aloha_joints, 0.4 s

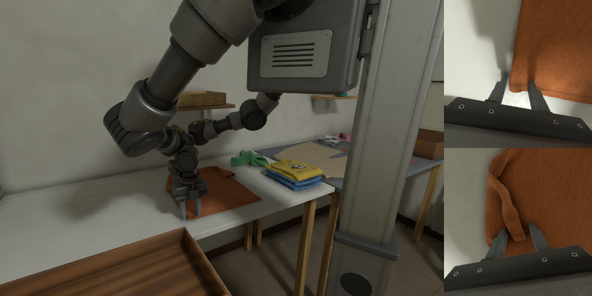R joints 35 1 -41 48 -31 -67 94, 575 -103 779, 19 -10 -98, -48 -88 0, 47. L joints 46 8 -90 74 -68 -39 117, 390 56 774, 0 -1 -100, -51 -86 1, 43. Torso joints 905. Base. Camera -78 599 1234, 51 -81 -29, -85 -53 0
[0.804, 0.142, -1.566, 1.288, -1.191, -0.679, 2.037, 0.39, 0.608, 0.009, -0.718, 0.843, -0.537, -1.172, 1.647, 0.42, 0.905, 0.000, 0.000, 0.000]

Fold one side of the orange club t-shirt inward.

[0.802, 0.132, -1.572, 1.272, -1.190, -0.686, 2.037, 0.35, 0.612, 0.004, -0.720, 0.836, -0.533, -1.171, 1.646, 0.37, 0.905, 0.000, 0.000, 0.000]
